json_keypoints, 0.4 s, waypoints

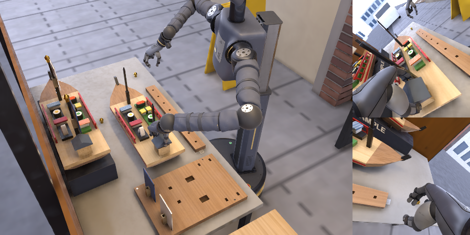R 430 -300 114, 0 0 -100, 100 0 0, 30, tips 15 24 124, 24 69 125, 6 70 125, -10 40 66, -21 39 60. L 455 335 126, 1 0 -100, -35 94 -1, 53, tips 15 -12 124, 24 -79 125, 6 -79 126, -10 -43 56, -22 -42 51. Base. Camera 532 1384 1205, -10 -73 -67, -99 15 -1
{"right": {"points": [429.8, -300.0, 233.6, 404.8, -299.8, 113.5, 455.2, -299.8, 113.6], "thumb": [15.2, 24.0, 124.4], "index": [23.7, 69.3, 125.1], "middle": [6.0, 69.6, 125.3], "ring": [-9.8, 40.3, 65.9], "little": [-21.5, 38.9, 59.6]}, "left": {"points": [453.2, 335.5, 246.2, 441.9, 369.2, 125.9, 467.3, 300.9, 126.4], "thumb": [14.8, -11.6, 124.4], "index": [23.8, -79.5, 125.3], "middle": [6.1, -79.5, 125.5], "ring": [-9.7, -42.9, 55.7], "little": [-21.9, -41.8, 50.7]}, "base": [0.0, 0.0, 0.000]}

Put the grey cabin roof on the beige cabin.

{"right": {"points": [430.3, -300.5, 233.4, 405.2, -300.2, 113.3, 455.8, -300.3, 113.4], "thumb": [15.3, 24.1, 124.4], "index": [23.2, 68.8, 125.3], "middle": [6.0, 69.7, 125.4], "ring": [-9.7, 39.9, 66.4], "little": [-21.3, 38.9, 60.2]}, "left": {"points": [455.3, 334.8, 236.2, 444.7, 362.4, 116.2, 465.6, 307.6, 116.1], "thumb": [16.2, -30.6, 122.5], "index": [22.5, -70.3, 124.3], "middle": [5.6, -69.2, 123.5], "ring": [-9.8, -43.2, 55.6], "little": [-21.6, -41.8, 50.7]}, "base": [0.1, 0.0, 0.000]}
